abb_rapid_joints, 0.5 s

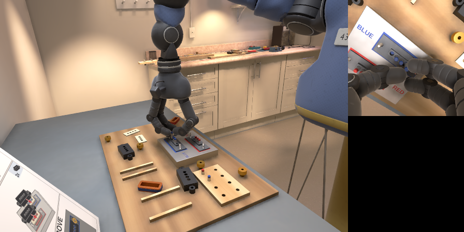R joints 122 40 -124 132 -66 9 -132, 574 -199 51, 0 0 -100, 63 -78 1, 0, tips 0 -11 158, 15 11 160, -15 8 159. Torso joints 608. Camera 749 333 319, -30 -89 -36, -94 34 -6
MoveAbsJ [121.6,40.2,-124.1,131.9,-65.6,9.1,-132.4], vmax, fine, tool0;
g_MoveTo 0.0;
Set_thumb [0.0,-10.8,158.3];
Set_index [15.2,10.8,160.2];
Set_middle [-15.2,8.4,159.3];
Set_torso [607.6];

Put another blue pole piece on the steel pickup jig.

MoveAbsJ [121.2,40.2,-124.2,131.8,-65.5,8.7,-132.5], vmax, fine, tool0;
Set_thumb [0.0,-8.9,157.7];
Set_index [15.2,8.9,159.4];
Set_middle [-15.2,9.0,159.4];
